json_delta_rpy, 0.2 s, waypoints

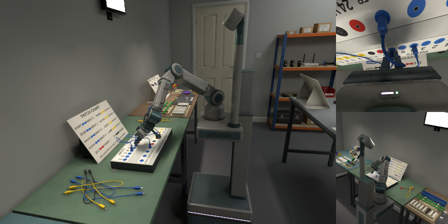R 505 452 75, 58 -10 -81, 17 98 1, 11. Base. Camera 36 1477 639, 24 -92 -32, -97 -23 -5

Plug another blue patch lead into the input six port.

{"arm": {"position": {"x": 0.1, "y": 0.2, "z": -11.1}, "rotation": {"roll": 0.0, "pitch": 0.4, "yaw": 0.0}, "grip": 0.00}}
